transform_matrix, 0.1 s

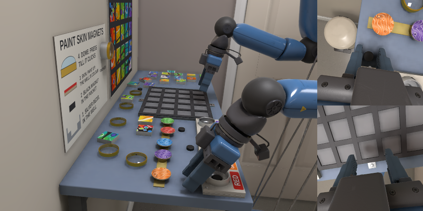R 375 -232 72, 25 -2 -97, -10 -99 0, 58. L 480 267 16, 52 -5 -85, -10 -99 0, 31. Base. Camera 568 732 362, -3 -93 -36, -100 1 4
right matrix: 0.964 -0.101 0.247 0.375 -0.098 -0.995 -0.024 -0.232 0.249 -0.001 -0.969 0.072; gripper: 0.058
left matrix: 0.850 -0.101 0.517 0.480 -0.087 -0.995 -0.052 0.267 0.520 -0.001 -0.854 0.016; gripper: 0.031
base: 0.000 0.000 0.000

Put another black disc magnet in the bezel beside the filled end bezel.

right matrix: 0.964 -0.102 0.247 0.375 -0.099 -0.995 -0.024 -0.232 0.248 -0.001 -0.969 0.072
left matrix: 0.850 -0.101 0.517 0.481 -0.087 -0.995 -0.051 0.267 0.520 -0.002 -0.854 0.014
